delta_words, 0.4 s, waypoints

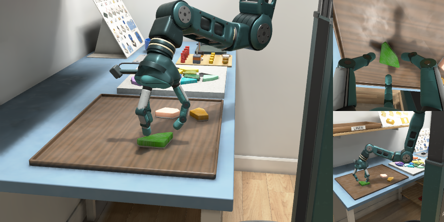R -19 336 907, 0 100 1, 52 -1 86, 70, tips 0 -43 153, 37 21 153, -37 22 153. Base. Camera 395, 0 32 95, 100 0 0

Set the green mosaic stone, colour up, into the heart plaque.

R down 1 near 1 tipaway 0 open 1t500500500i500500500m499500500
